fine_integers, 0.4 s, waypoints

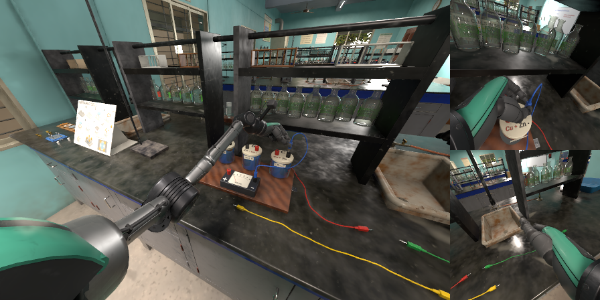R 366 -526 232, 50 51 -70, 71 -70 0, 0, tips 64 96 80, 23 80 105, 4 84 111, -14 78 105, -31 69 91. L 702 36 178, 0 -76 -66, -100 2 -2, 1, tips 16 -36 124, 16 -59 125, 7 -45 64, -10 -43 57, -22 -41 52. Base. Head 25 28. Camera 119 39 486, 76 37 -53, 42 -91 -3
36632,-52570,23205,-24442,-10253,-10236,0,6427,9573,7988,2333,8026,10503,448,8371,11148,-1363,7819,10548,-3146,6856,9108,70245,3618,17837,16959,-17367,7938,75,1640,-3609,12410,1573,-5902,12494,685,-4467,6419,-1006,-4275,5710,-2191,-4145,5202,0,0,0,4350,4872

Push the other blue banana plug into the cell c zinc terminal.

36636,-52568,23198,-24441,-10249,-10236,0,6415,9580,7988,2334,8016,10499,446,8373,11143,-1365,7822,10546,-3148,6847,9104,70093,3484,17571,16938,-17368,7933,48,1730,-4184,12262,1643,-5329,12322,682,-4475,6449,-1017,-4277,5702,-2161,-4139,5161,6,-3,-1,4344,4872
